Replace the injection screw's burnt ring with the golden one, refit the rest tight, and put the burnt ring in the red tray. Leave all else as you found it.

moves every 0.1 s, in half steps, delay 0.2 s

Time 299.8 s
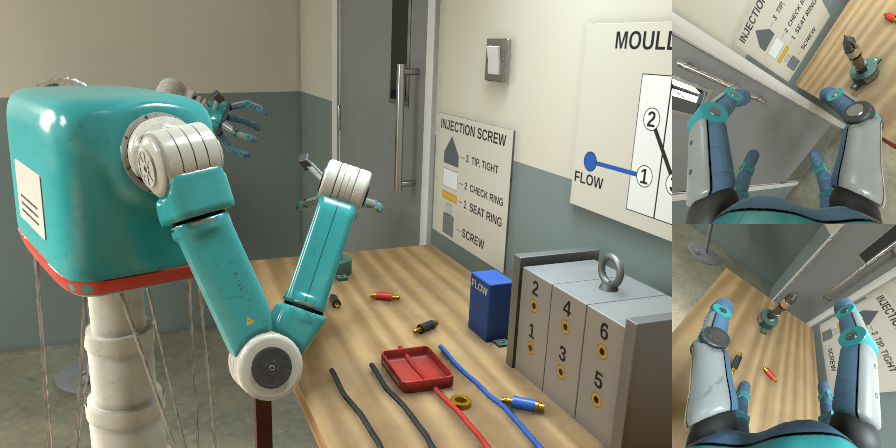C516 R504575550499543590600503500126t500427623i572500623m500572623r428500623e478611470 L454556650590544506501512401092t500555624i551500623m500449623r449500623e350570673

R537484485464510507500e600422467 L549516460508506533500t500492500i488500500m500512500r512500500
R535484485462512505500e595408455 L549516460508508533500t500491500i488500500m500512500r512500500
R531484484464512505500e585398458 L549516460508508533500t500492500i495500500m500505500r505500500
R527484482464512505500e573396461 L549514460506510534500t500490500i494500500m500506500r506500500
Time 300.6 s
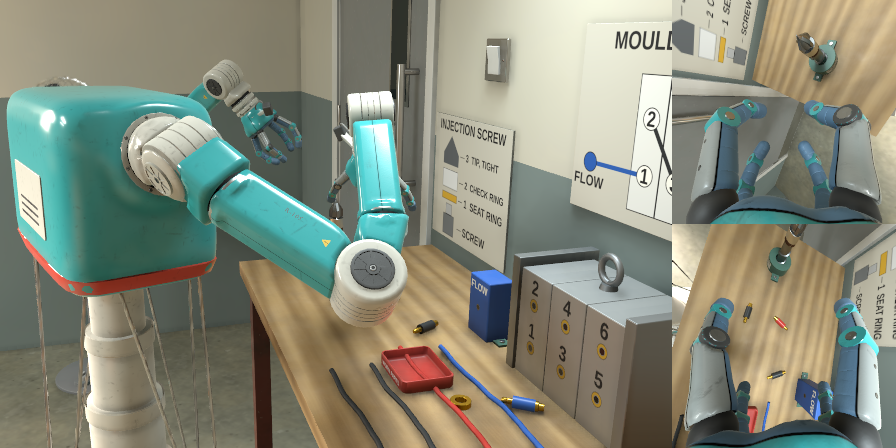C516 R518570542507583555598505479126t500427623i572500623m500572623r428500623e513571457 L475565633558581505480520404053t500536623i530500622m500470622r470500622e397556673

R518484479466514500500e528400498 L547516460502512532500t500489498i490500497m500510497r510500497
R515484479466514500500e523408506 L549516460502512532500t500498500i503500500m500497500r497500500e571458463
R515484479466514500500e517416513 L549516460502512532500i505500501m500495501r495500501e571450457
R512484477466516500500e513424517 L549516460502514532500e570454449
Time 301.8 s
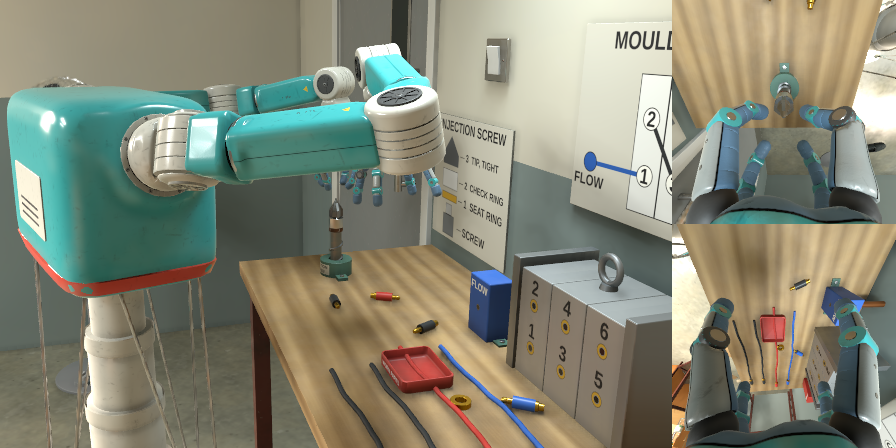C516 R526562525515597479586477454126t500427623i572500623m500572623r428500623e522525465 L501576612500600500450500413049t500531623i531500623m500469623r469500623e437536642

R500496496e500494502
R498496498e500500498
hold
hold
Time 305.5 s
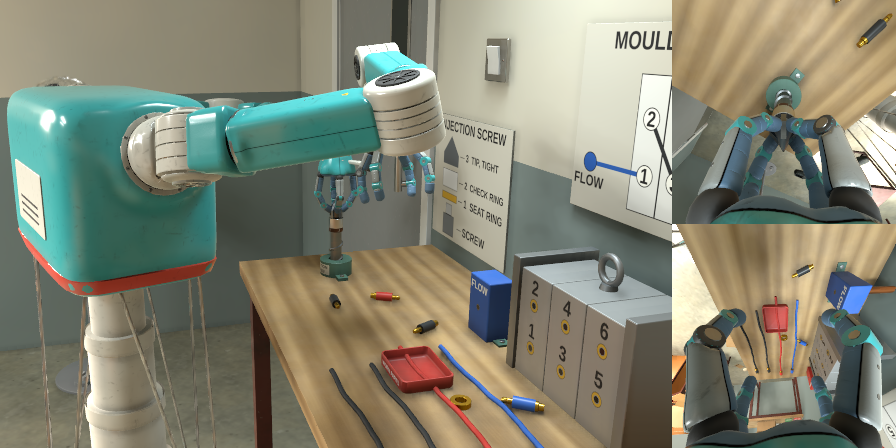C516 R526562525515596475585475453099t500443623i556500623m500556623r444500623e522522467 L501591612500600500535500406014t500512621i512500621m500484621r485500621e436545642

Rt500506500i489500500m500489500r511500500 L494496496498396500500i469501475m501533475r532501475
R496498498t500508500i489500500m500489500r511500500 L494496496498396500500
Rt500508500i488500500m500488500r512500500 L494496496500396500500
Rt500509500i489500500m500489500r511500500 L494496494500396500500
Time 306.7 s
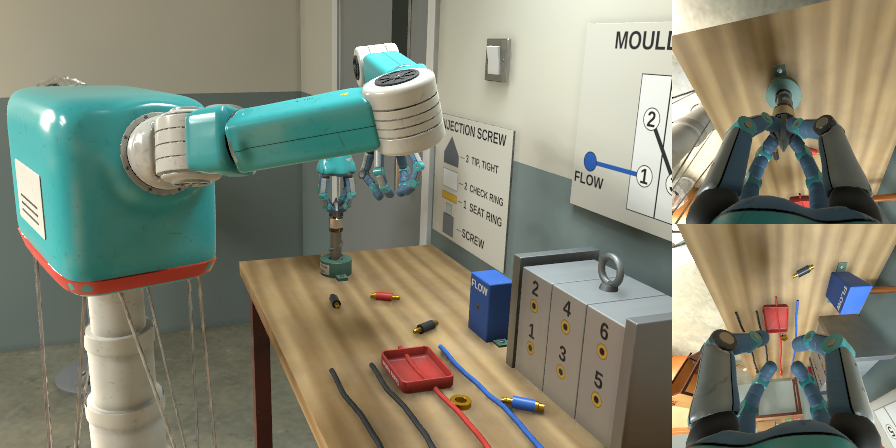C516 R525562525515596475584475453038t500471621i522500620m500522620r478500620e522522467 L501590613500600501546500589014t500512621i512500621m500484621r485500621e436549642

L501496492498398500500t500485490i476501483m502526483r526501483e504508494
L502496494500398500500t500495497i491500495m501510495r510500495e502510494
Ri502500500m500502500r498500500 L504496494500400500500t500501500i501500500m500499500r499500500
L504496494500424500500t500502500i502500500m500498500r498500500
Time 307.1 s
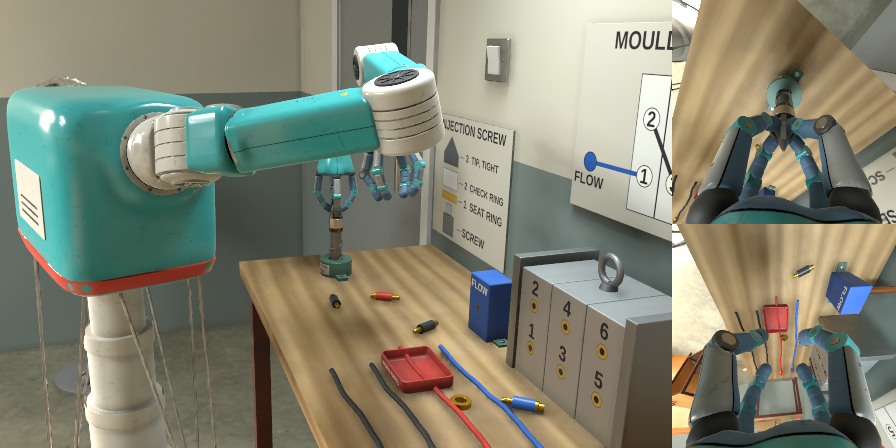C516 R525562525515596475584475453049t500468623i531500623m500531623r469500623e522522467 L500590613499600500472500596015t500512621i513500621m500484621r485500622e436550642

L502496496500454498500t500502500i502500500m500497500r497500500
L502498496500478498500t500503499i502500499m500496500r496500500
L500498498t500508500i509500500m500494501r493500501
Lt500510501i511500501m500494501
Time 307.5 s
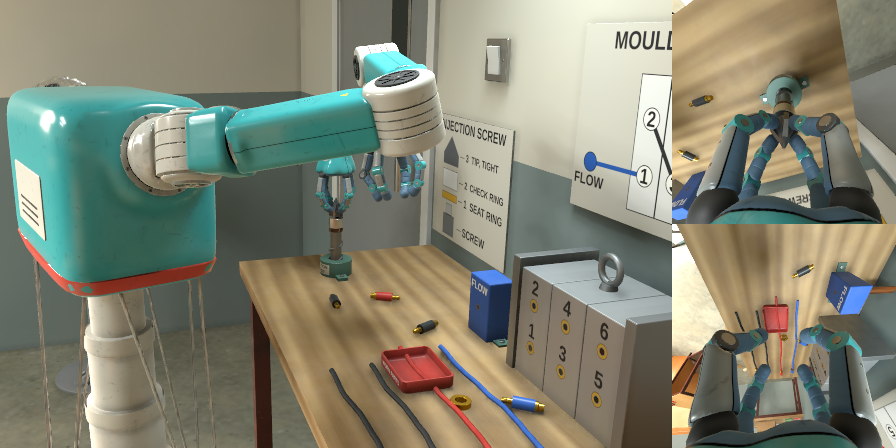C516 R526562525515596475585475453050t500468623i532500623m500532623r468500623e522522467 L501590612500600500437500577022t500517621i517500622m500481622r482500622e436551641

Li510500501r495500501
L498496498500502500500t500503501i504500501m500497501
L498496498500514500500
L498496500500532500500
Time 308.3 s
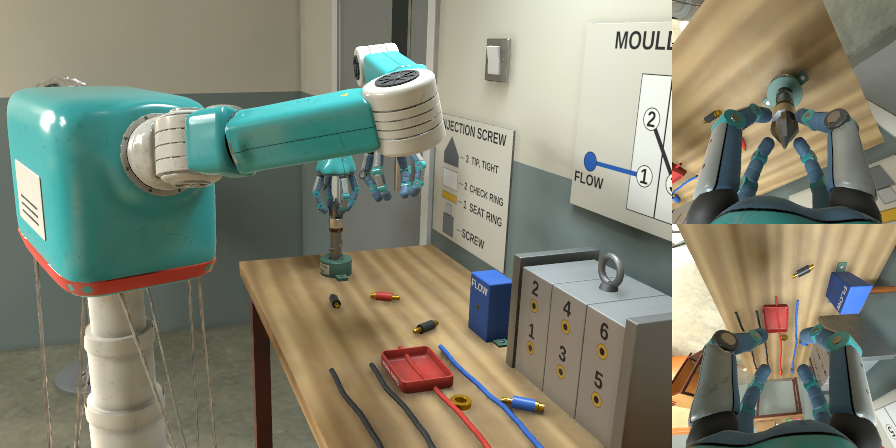C516 R526562525515596475584475453050t500468623i532500623m500532623r468500623e522522467 L501590612500600500477500597038t500526623i526500623m500475623r475500623e436549642

L498498500502612498500
L498498500500612498500
L498496498500612500500e500498500
L498496498500614500500
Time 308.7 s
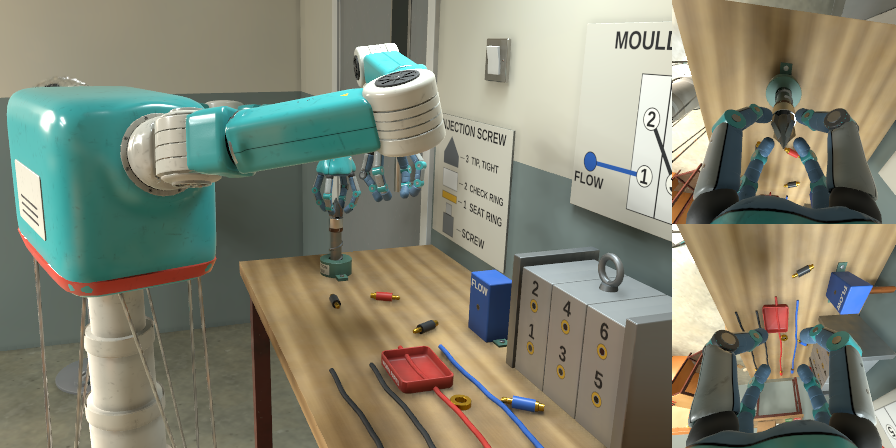C516 R525562525515596475584475453050t500468623i532500623m500532623r468500623e522522467 L501590612500600500556500583038t500526623i526500623m500475623r475500623e436546643

L498498498500614500500
L498498500502612498500
L500496498500612498500
L498496498500612500500
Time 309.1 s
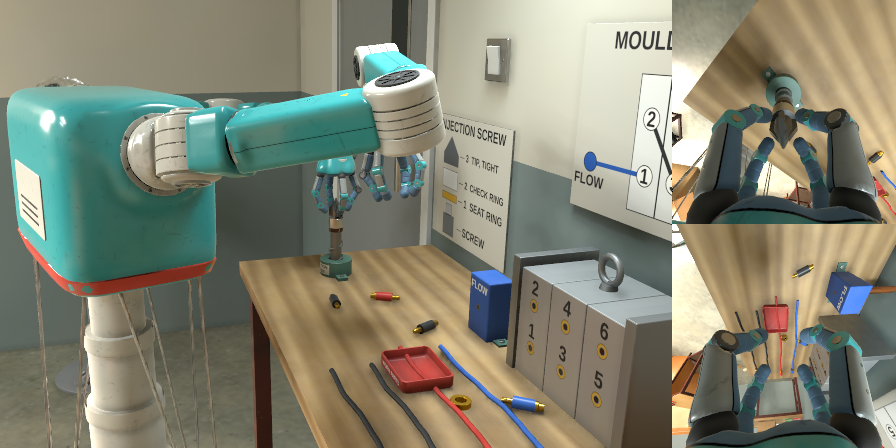C516 R526562525515596475584475453050t500468623i532500623m500532623r468500623e522522467 L501590612500600500599500514038t500526623i526500623m500475623r475500623e436545643

L498496500502612500500
L498498500500614498500
L498498498500614498500
L498496498500612500500
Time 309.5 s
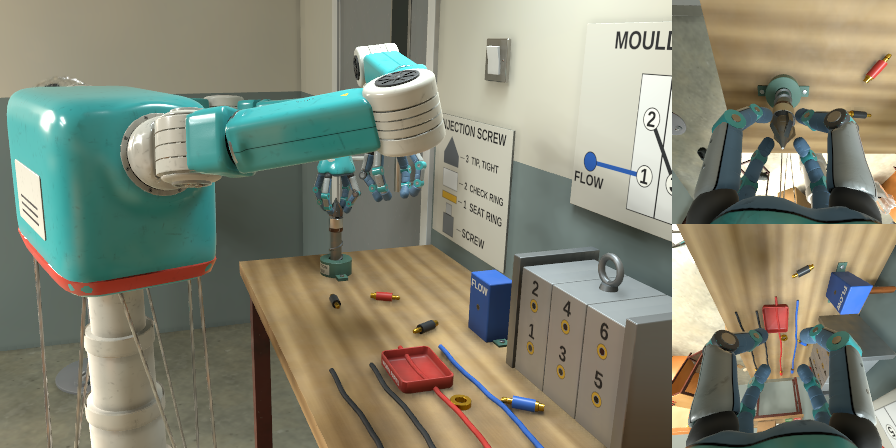C516 R526562525515596475584475453050t500468623i532500623m500532623r468500623e522522467 L501590612500600500577500436038t500526623i526500623m500475623r475500623e436543643

L500496498502612500500
L500498498500612500500e500502498
L498498500500612500500
L498498500500612498500t500497500i496500500m500504500r503500500
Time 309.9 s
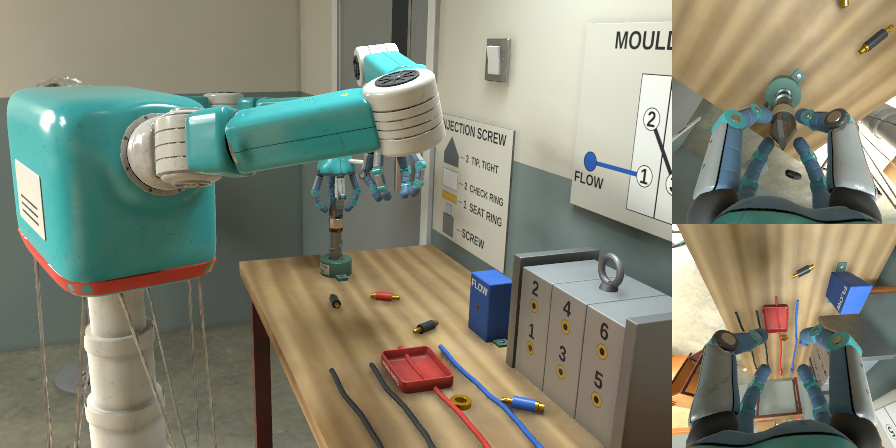C516 R526562525515596475584475453050t500468623i532500623m500532623r468500623e522522467 L501590612500600500504500400038t500526623i526500623m500475623r475500623e436542643

L498496498500614498500t500489500i489500500m500512500r511500500
L498496498500606500500t500489500i489500500m500512500r511500500
L500498500502566500500t500489500i489500500m500504500r506500500
L500498498500524500500t500494495i489500493m500513492r514500492
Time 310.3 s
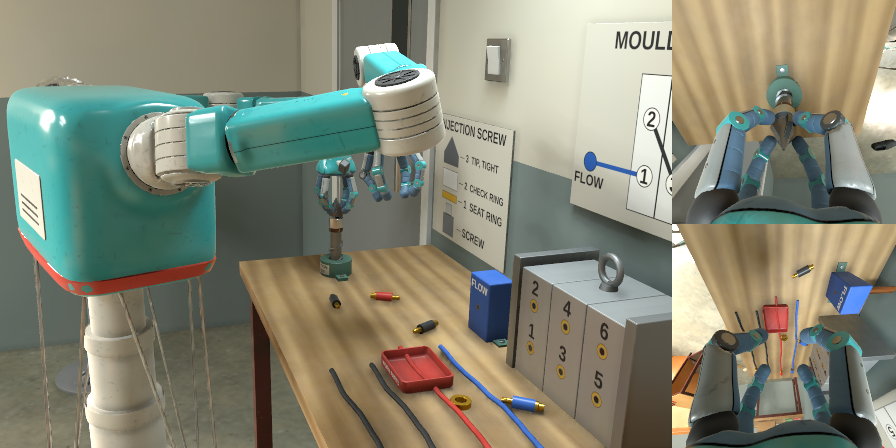C516 R525562525515596475584475453050t500468623i532500623m500532623r468500623e522522467 L501590612500600500430500429024t500518623i518500623m500481624r480500624e436541644

L498498498500504500500t500486489i478500483m500525482r524500482
Lt500480483i471500475m500532474r532500474
L498494498500492500500t500486491i479500485m500523485r522500485
L498492498500454500500t500489494i482500489m500520488r519500489
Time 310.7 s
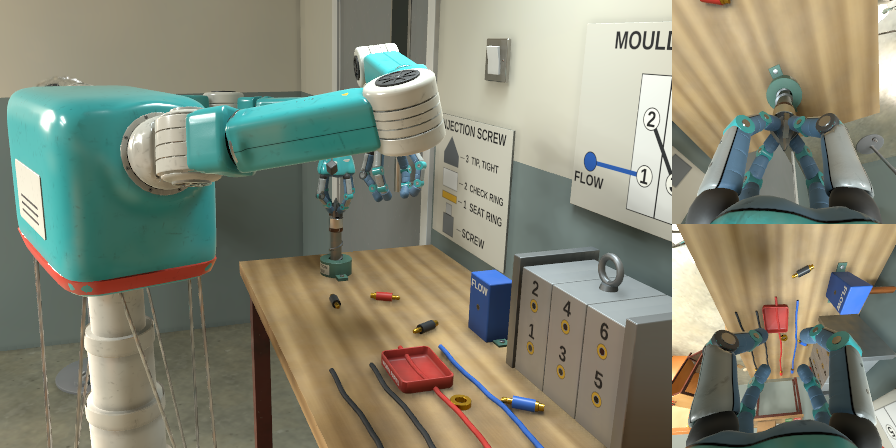C516 R526562525515596475585475453050t500468623i532500623m500532623r468500623e522522467 L501591612500600500423500437015t500514620i513500620m500486621r486500620e436541643

L498492498500412500500
L498492498500392500500t500488493r519500488
L498492498500388500500i481500488e500512498
L498492498500386500500e500512498
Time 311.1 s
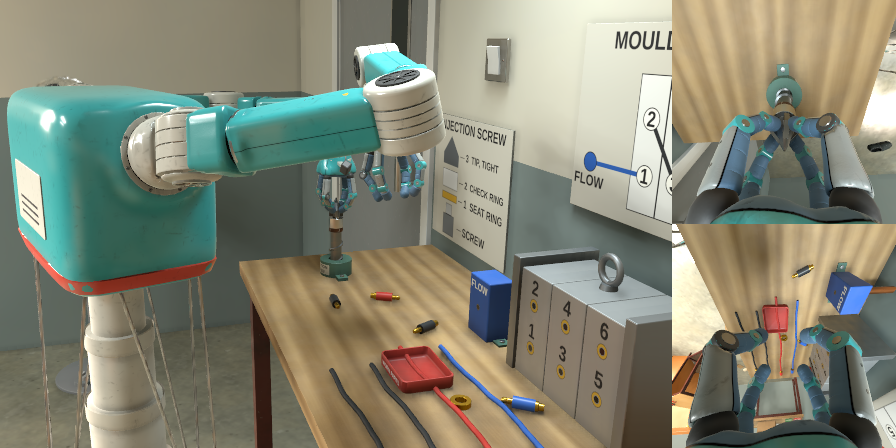C516 R526562525515596475585475453050t500468623i532500623m500532623r468500623e522522467 L501591612500600500466500406015t500514621i514500621m500486621r485500621e436541643

L498492498500386500500t500487492i480500487m500522486r521500487
L498492498500388500500t500488493i481500488m500520487r520500488
L498492498500388500500
L498492498500386500500
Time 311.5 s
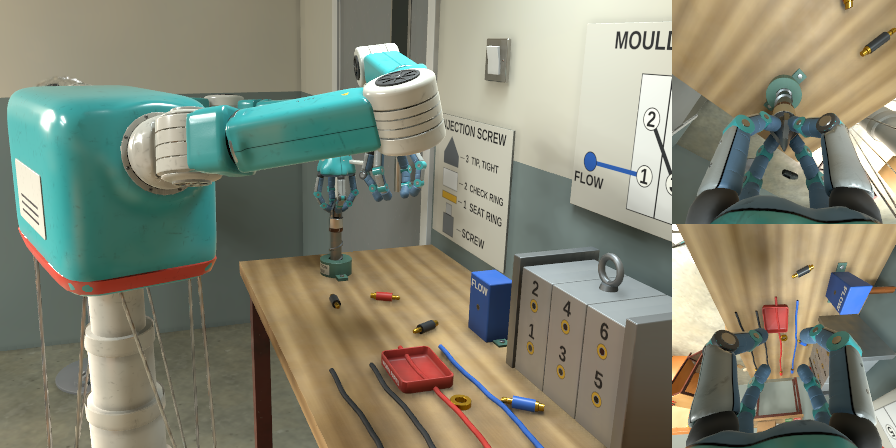C516 R526562525515596475585475453050t500468623i532500623m500532623r468500623e522522467 L501591612499600500547500412015t500514620i514500621m500486621r485500621e436543643

L498492498500386500500
L498492498500388500500
L500492498500388500500
L500492498500386500500e498512498
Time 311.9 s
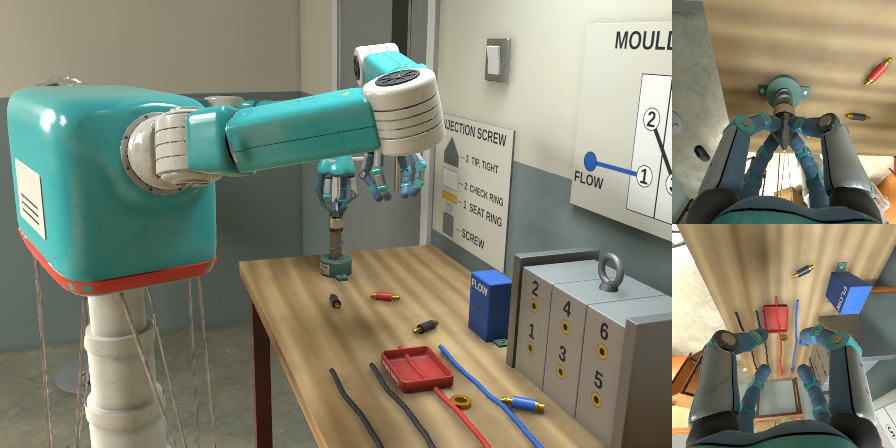C516 R526562525515596475585475453050t500468623i532500623m500532623r468500623e522522467 L501591612499600500597501475015t500514621i514500621m500486621r485500621e436544643

L500492498500386500500t500487492i480501487m500522486r521501487
L500492498500388500500t500484490i477501483m500525483r524501483
L500492498500388500500t500482488i474501480m500528479r527501480
L500492498500388500500t500481487i472501479m500529478r528501479
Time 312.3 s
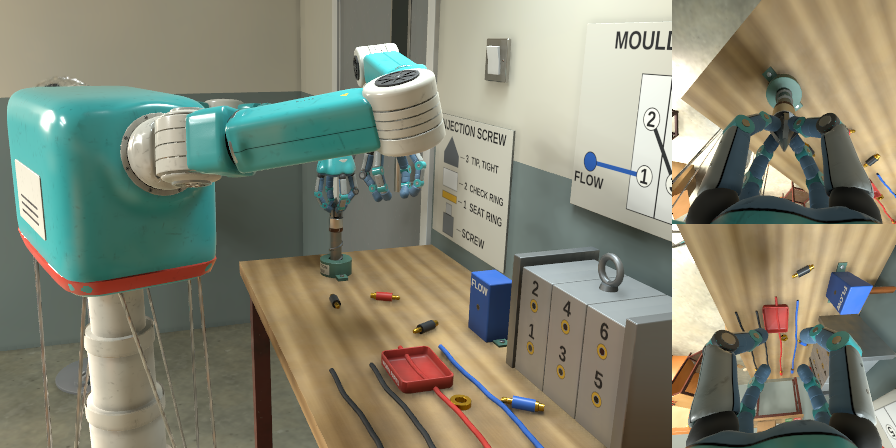C516 R526562525515596475585475453050t500468623i532500623m500532623r468500623e522522467 L501591612499600500583501555015t500514620i514500621m500486621r486500621e436546642

L500492498500386500500i473501479r528501479
L500492500500386500500i473501479r528501479
L500492500500388500500t500486491i478501485m500523485r522501485
L500492500500388500500t500495497i492500496m500509496r508500496e502514494
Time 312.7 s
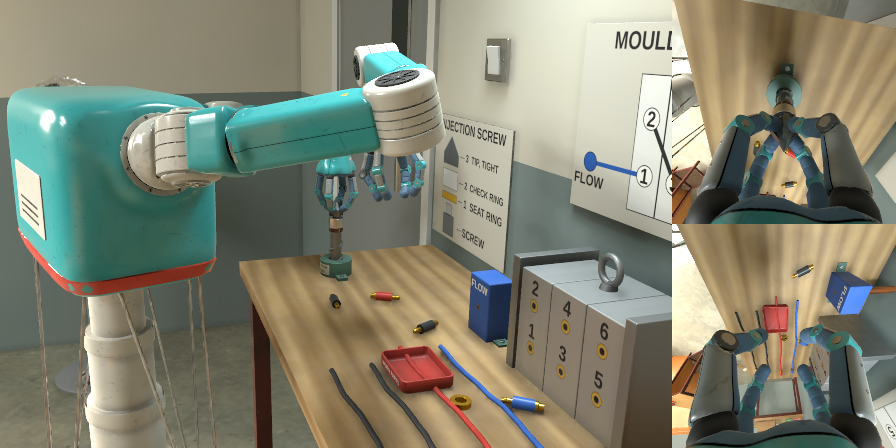C516 R526562525515596475584475453050t500468623i532500623m500532623r468500623e522522467 L501591612500600499515501599014t500514620i514500620m500486621r486500621e436548642

L500492500500392500500t500501500i501500500m500499500r499500500
L500492500500418500500t500502500i502500500m500498500r498500500
L500494500502450500500t500503500i502500500m500497500r497500500
L500496500502478500500t500503500i503500500m500497500r496500500
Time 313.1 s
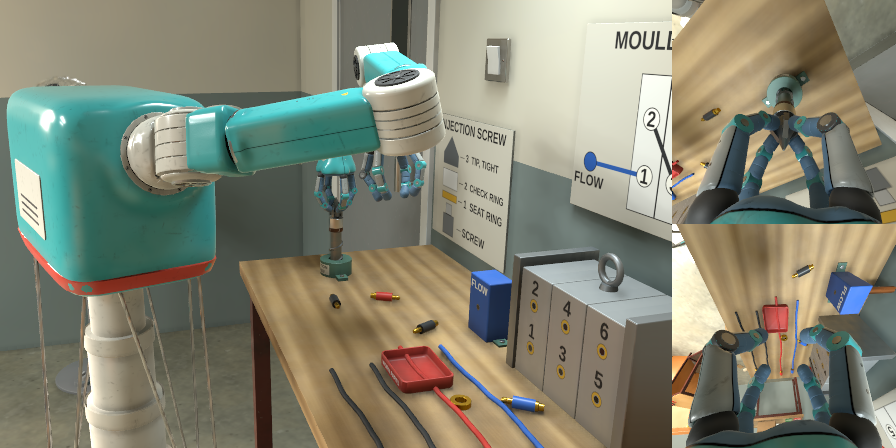C516 R526562525515596475584475453050t500468623i532500623m500532623r468500623e522522467 L501590612500600499445501583019t500516621i516500621m500484622r484500621e436550641

Lt500506501i507500500m500492500r494500501
Lt500506502i509500501m500491501r493500502
Lt500505502
Lt500503501i503500501m500497501r496500501
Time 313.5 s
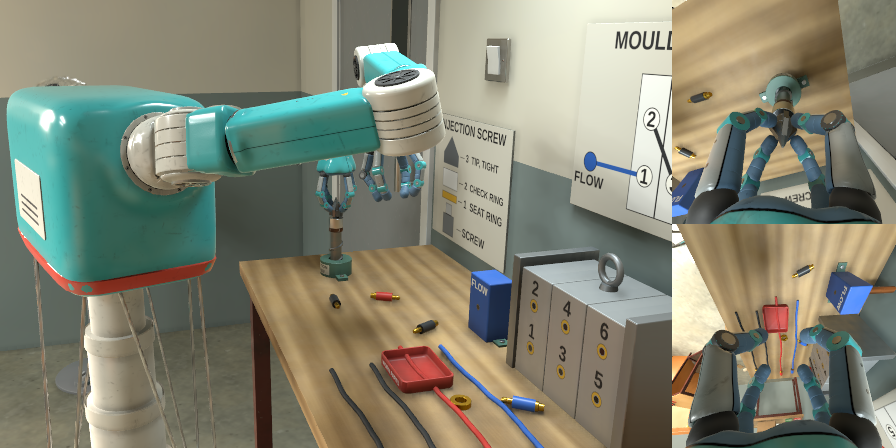C516 R526562525515596475585475453050t500468623i532500623m500532623r468500623e522522467 L501590613500600500437500577031t500522622i522500622m500477622r478500622e436550641

Lt500502501i501500501
L496498498
L496500498
hold
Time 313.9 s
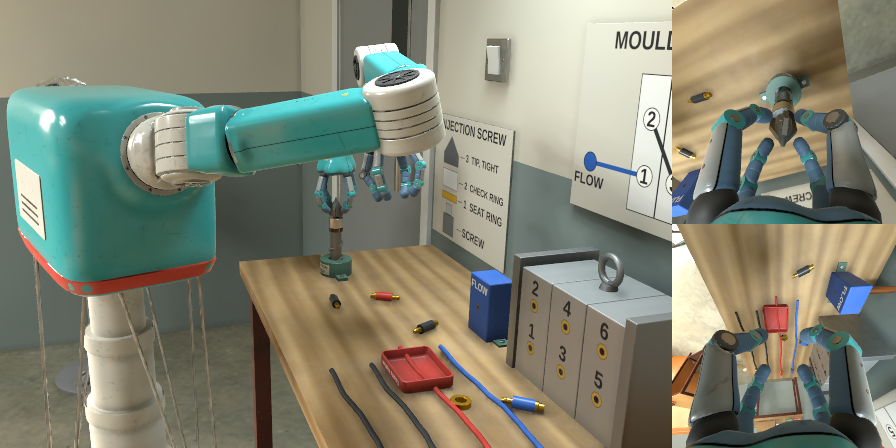C516 R526562525515596475585475453050t500468623i532500623m500532623r468500623e522522467 L501590612500600500437500578038t500525623i526500623m500474623r475500623e436550641

hold
hold
L498496500500512500500
L498496498500532500500
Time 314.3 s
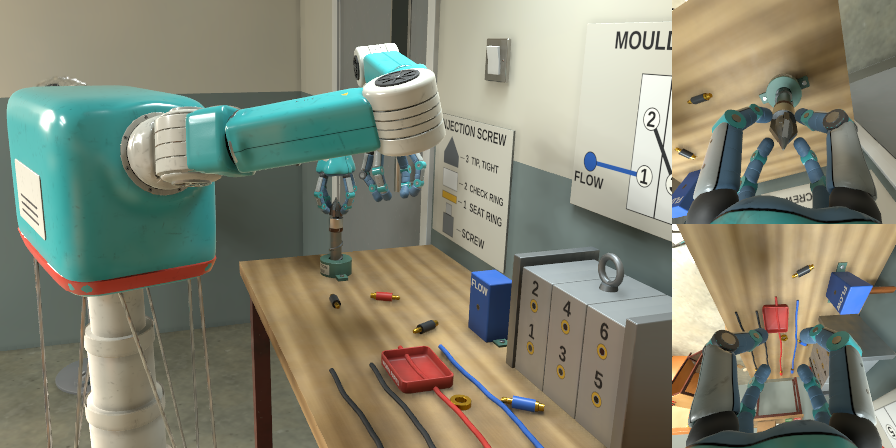C516 R526562525515596475585475453050t500468623i532500623m500532623r468500623e522522467 L501590612500600500437500578038t500525623i526500623m500474623r475500623e436550641

L500496498500566500500
L500496498500596500500
L500496500500608500500
L498498500500612500500
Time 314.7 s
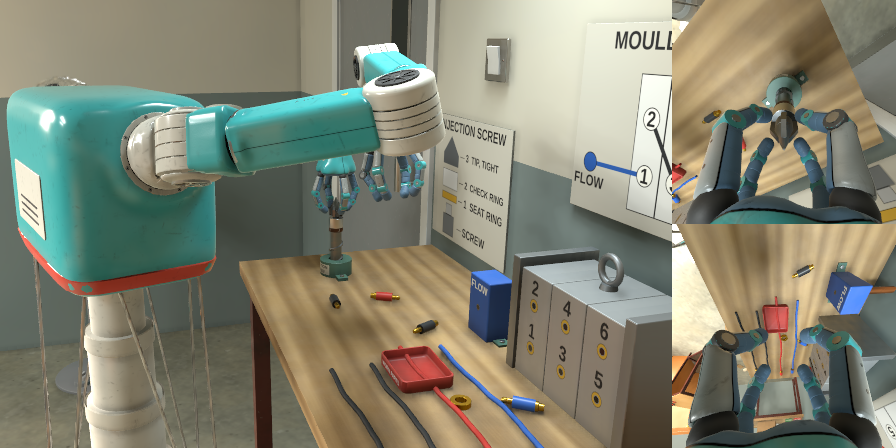C516 R526562525515596475585475453050t500468623i532500623m500532623r468500623e522522467 L501590612500600500477500597038t500525623i526500623m500474623r475500623e436548642

L498498500500612498500
L498496498500612498500
L498496498502612498500e500496502
L498498498502614500500
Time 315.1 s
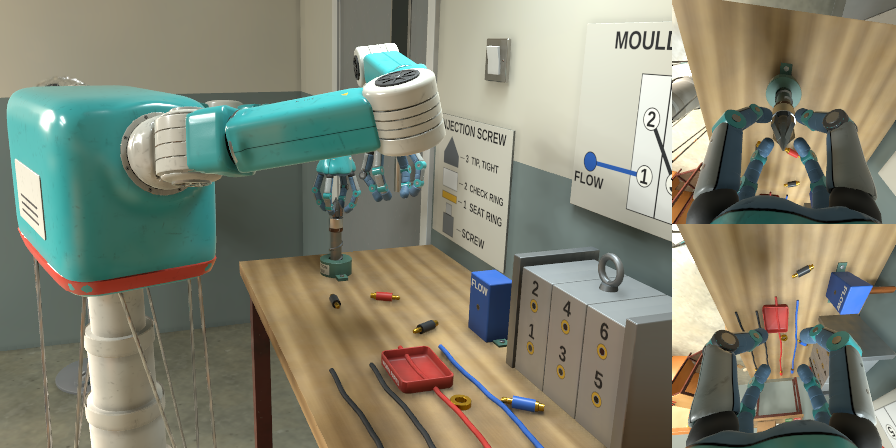C516 R525562525515596475585475453050t500468623i532500623m500532623r468500623e522522467 L501590612500600500556500583038t500525623i526500623m500474623r475500623e436546643

L498498498500614500500
L500496500500612500500
L498496500500612498500
L498496500500612498500
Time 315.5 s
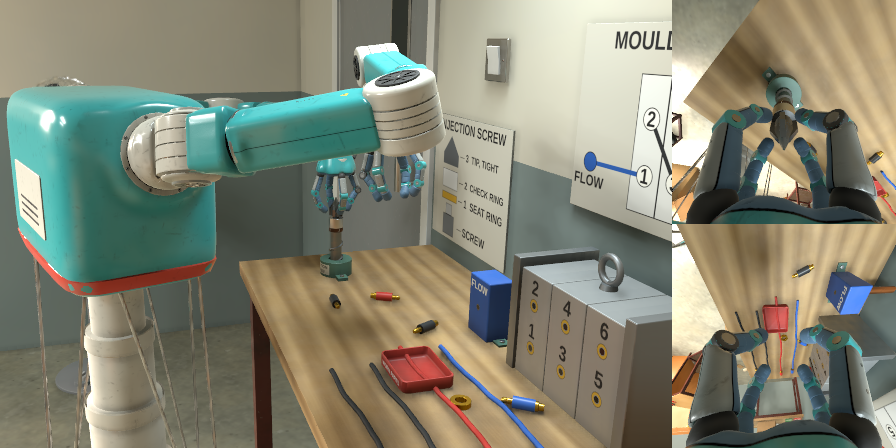C516 R525562525515596475585475453050t500468623i532500623m500532623r468500623e522522467 L501590612499600500599501513038t500525623i526500623m500474623r475500623e436544643

L498498498500612500500
L498498498502612500500
L500498498502614498500
L498496500500614498500e500500502
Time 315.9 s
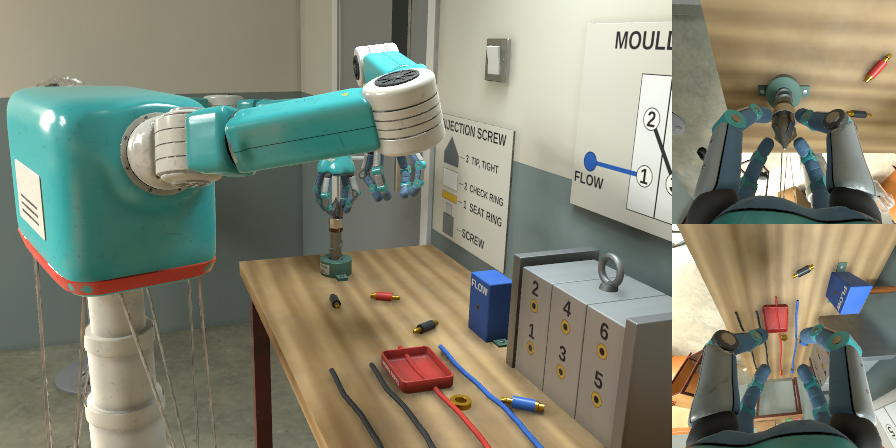C516 R526562525515596475585475453050t500468623i532500623m500532623r468500623e522522467 L501590612500600500577500436038t500525623i526500623m500474623r475500623e436542643

L498496498500612500500
L498498498500612500500
L500496498500612500500
L498496500500612500500t500495500i496500500m500504500r504500500
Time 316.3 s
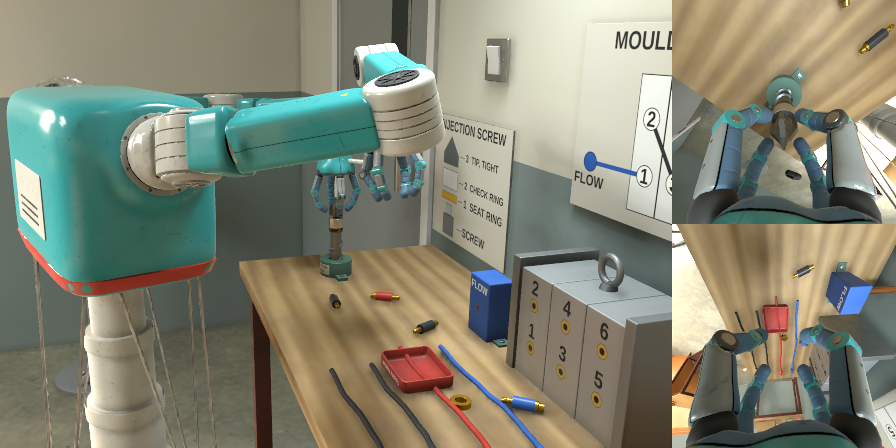C516 R526562525515596475585475453050t500468623i532500623m500532623r468500623e522522467 L501590612500600500504500400038t500525623i526500623m500474623r475500623e436542643

L498498500500612498500t500488500i488500500m500511500r511500500
L498498498500606498500t500487500i488500500m500512500r512500500
L498496500502568500500t500498499
Lt500491494i488500493m500513492r514500492
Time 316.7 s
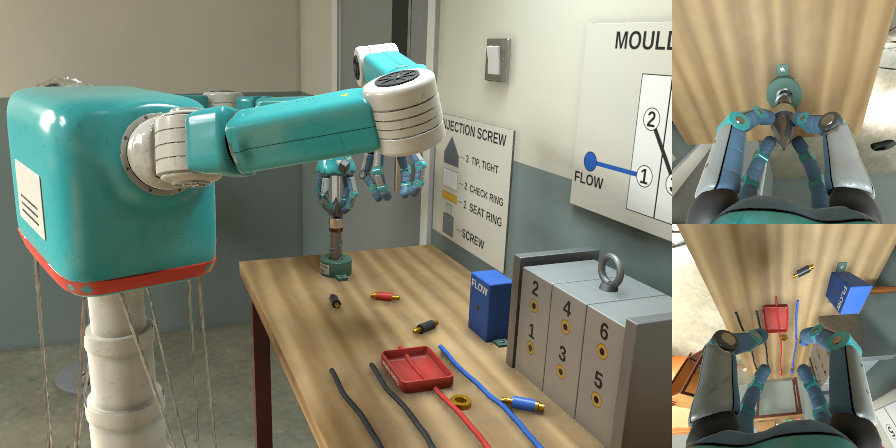C516 R525562525515596475584475453050t500468623i532500623m500532623r468500623e522522467 L501590612500600500430500429025t500518625i519500624m500480624r480500624e436540644

Lt500483488i477500483m500523483r523500483
Lt500483489i477500483
Lt500486491i480500486m500518488r519500487
Lr518500489
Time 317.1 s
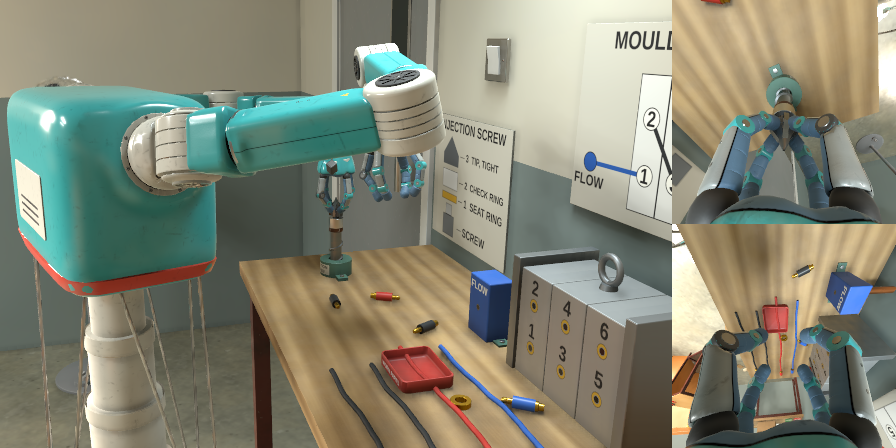C516 R526562525515596475585475453050t500468623i532500623m500532623r468500623e522522467 L501591612500600500423500436015t500514621i514500621m500486621r486500621e436540644

hold
L500490500
hold
Lt500485491i479501486m501519488r520501487
Lt500483489i476501482m501523484r523501483
Lt500480487i473501479m501526481r526501480
L500490500500484498500t500479486i471501478m501527480r527501479
L500490500500440498500i472501478m501527480r527501480
L500488500500404500500i472501478m501527480r527501480e500506498
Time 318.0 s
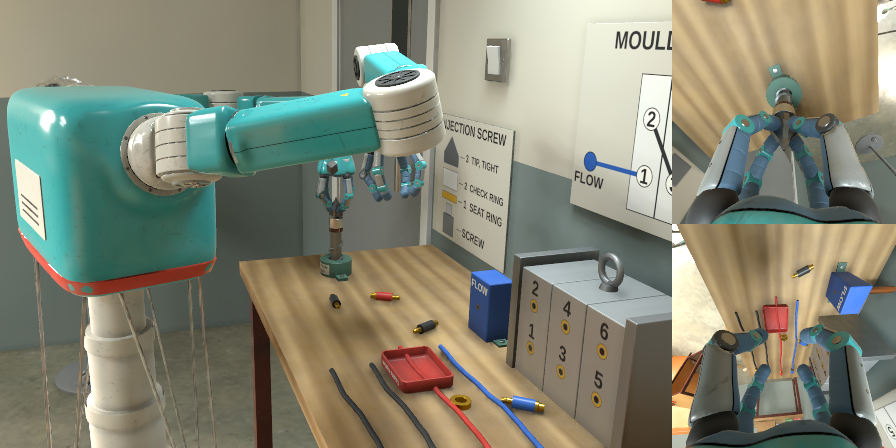C516 R526562525515596475585475453050t500468623i532500623m500532623r468500623e522522467 L501591612500600500424500435015t500514621i514500621m500486620r486500621e436540644

L500488500500388500500i472501478m501526480r527501480
L500490500500386500500i472501477m501527480r527501479
L500490500500386498500i472501477m501526480r527501479
L500488500500386500500i472502478m501526480r527502479
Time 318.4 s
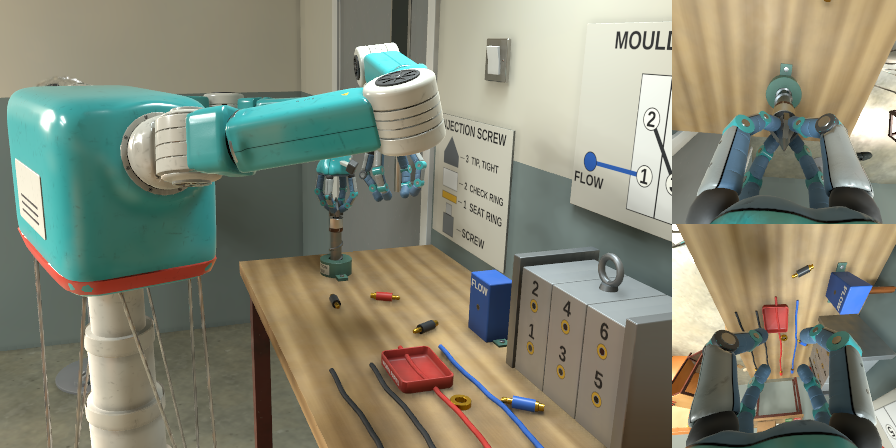C516 R526562525515596475584475453050t500468623i532500623m500532623r468500623e522522467 L501590612499600500482500402014t500514621i514500621m500486620r486500621e436542643

L500488500500386500500i472502478m501527480r527502479
L500488500500386500500i472502478m501526480r527502479
L500488500500386498500i472502478m501527480r527502479
L500488500500386500500i472502478m501527480r527502479e500508498
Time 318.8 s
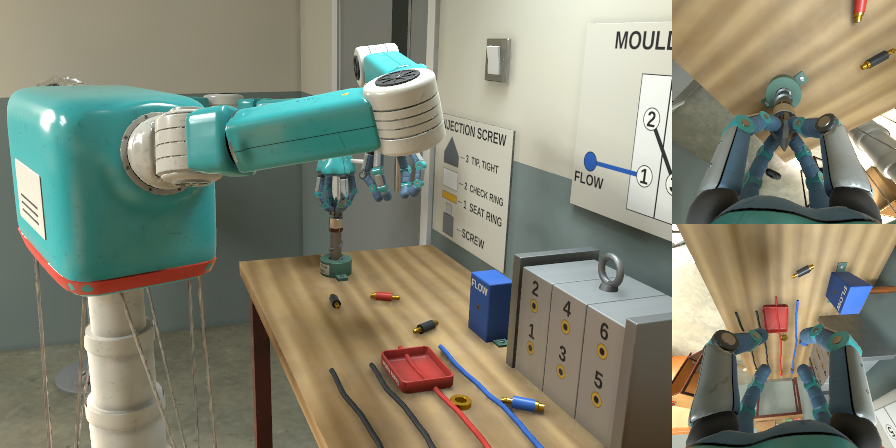C516 R526562525515596475585475453050t500468623i532500623m500532623r468500623e522522467 L501590612499600500560500420014t500514621i514500621m500486620r486500621e436542643

L500488500500386500500i472502478m501527480r527502479
L500488500500386500500i472502477m501527480r527502479
L500488500502386500500i472502477m501527480r527502479
L500488500500386500500i472502477m501527480r527502479
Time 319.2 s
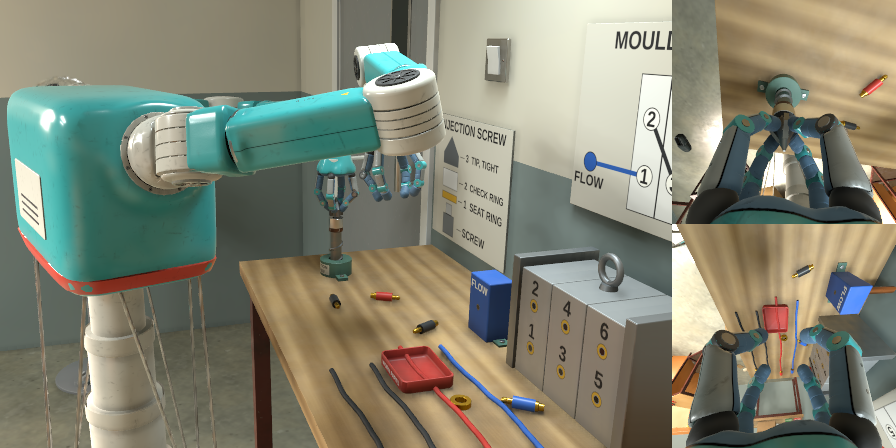C516 R526562525515596475585475453050t500468623i532500623m500532623r468500623e522522467 L501590612500600499600500491014t500514621i514500621m500486620r486500621e436544643

L500488500500386500500i472502477m501527480r527502479
L500488500500386500500i471502477m501527480r527502479
L500488500500386500500i471502477m501527480r527502479e502510496
L500488500500386500500i471502477m501527480r527502479
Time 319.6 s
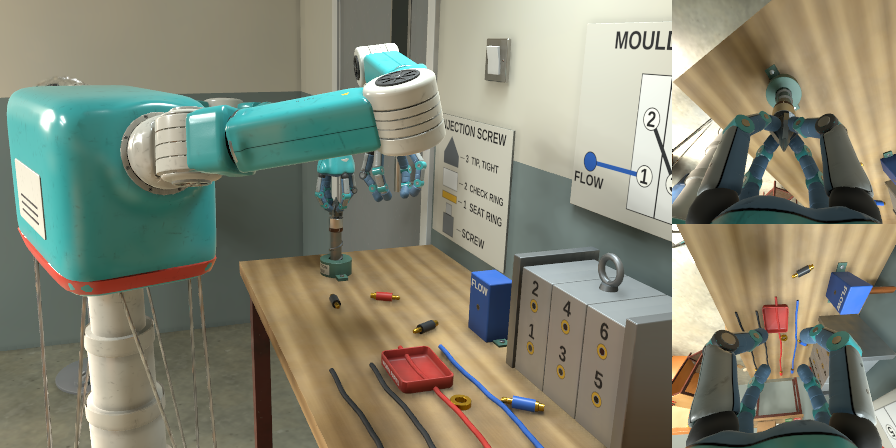C516 R526562525515596475585475453050t500468623i532500623m500532623r468500623e522522467 L501590612499600500574501568014t500514621i514500621m500486620r486500621e436545643

L500488500500386500500i471502477m502527480r527502479
L500488500500386500500t500487492i481502488m501517489r518502489
L500488500500386500500t500498499i496500499m500503499r503500499
L500488500500398500500t500501500i501500500m500499500r499500500
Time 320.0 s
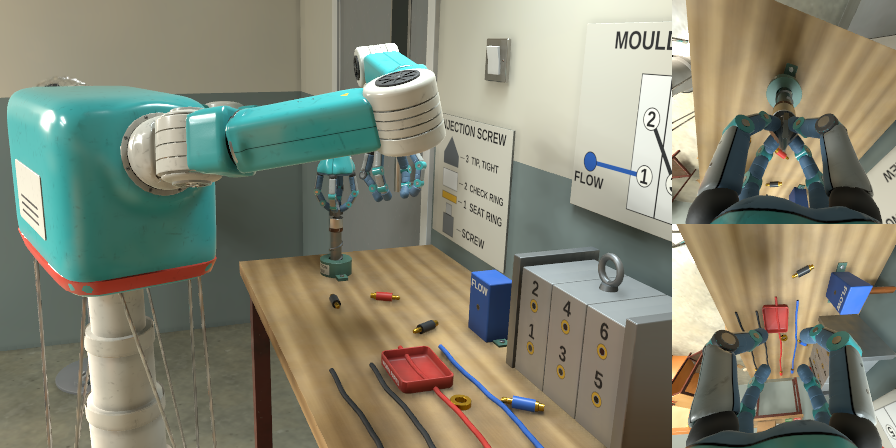C516 R526562525515596475585475453050t500468623i532500623m500532623r468500623e522522467 L501590612500600500499500600014t500514621i514500621m500486621r486500621e436548642

L500490500500428500500t500502500i502500500m500498500r498500500
L498492500500458500500t500503499i502500499m500497499r497500499
L498496500500482500500t500506500i505500499m500495500r494500500
Lt500507501i507500500m500493501r491500501
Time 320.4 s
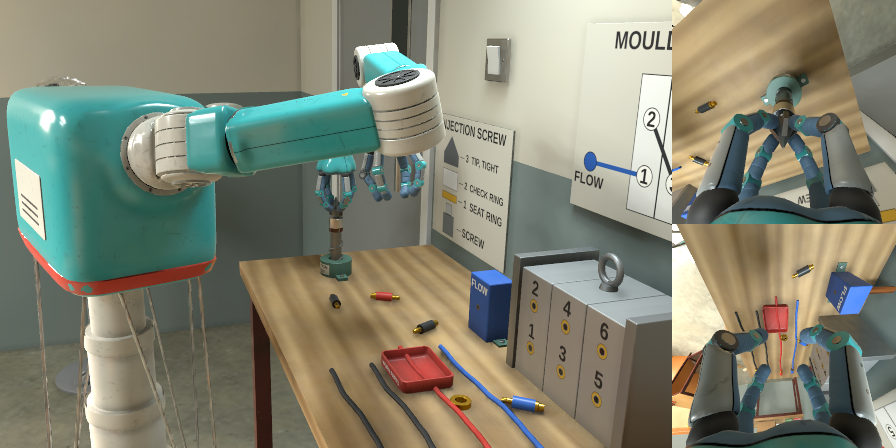C516 R525562525515596475584475453050t500468623i532500623m500532623r468500623e522522467 L501589612500600500440500580020t500516621i517500622m500483621r484500621e436549641

Lt500506502i507500502m500492502r493500502
L498498498500500500500m500495502
L498498498500504500500t500502501r498500501
L498498498500518500500t500502500
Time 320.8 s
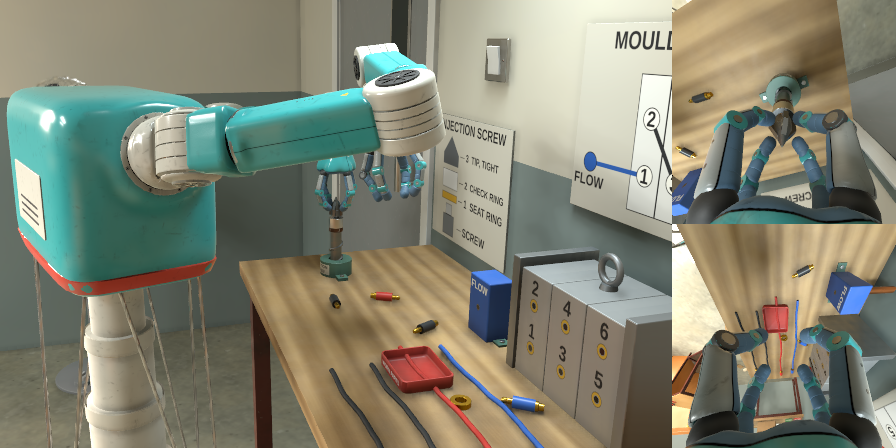C516 R526562525515596475585475453050t500468623i532500623m500532623r468500623e522522467 L501589613500600500437500577035t500524622i524500622m500476622r476500622e436549642

L498498498500542500500
L498496498500574498500t500501500r499500500
L500496498500600498500
L500496500502610500500e502496498
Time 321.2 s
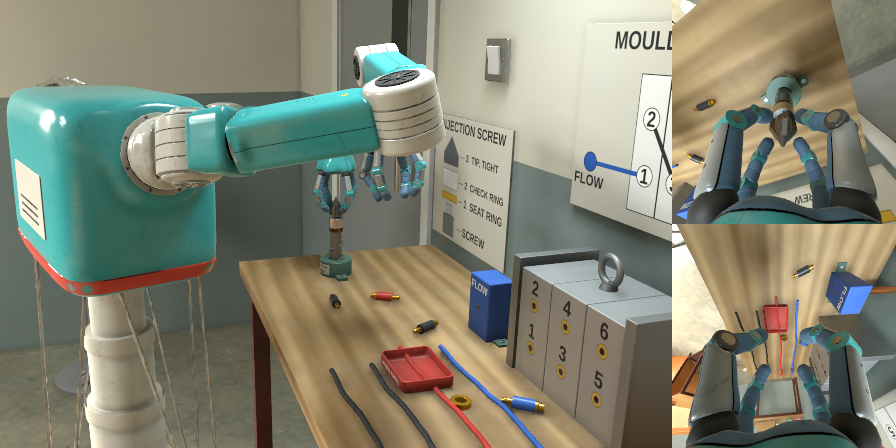C516 R526562525515596475585475453050t500468623i532500623m500532623r468500623e522522467 L501589612500600500456500590038t500526623i525500623m500474623r475500623e436548642

L498496500502612500500
L498498498500614500500
L498496498500614498500
L498498498500612498500
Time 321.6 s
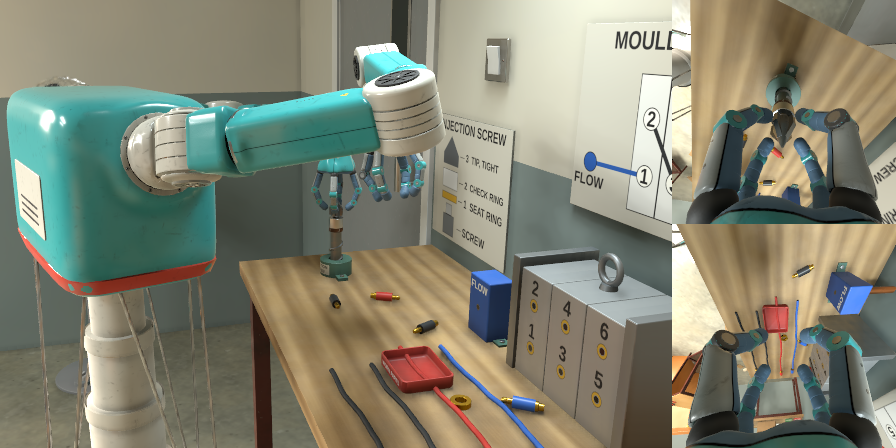C516 R526562525515596475585475453050t500468623i532500623m500532623r468500623e522522467 L501589613500600500534500594038t500526623i525500623m500474623r474500623e436546642

L498498498502612500500
L498496500502612500500
L500496500500612498500
L498498500500612498500
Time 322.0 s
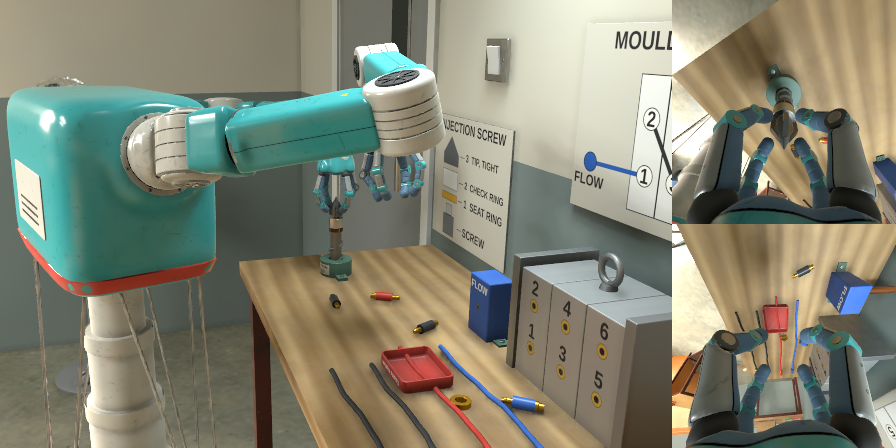C516 R526562525515596475585475453050t500468623i532500623m500532623r468500623e522522467 L501589612500600500593500538038t500526623i525500623m500474623r474500623e436544643

L498496498500614500500
L498496498500614500500
L500496498500612500500e498498500
L498498498500612498500
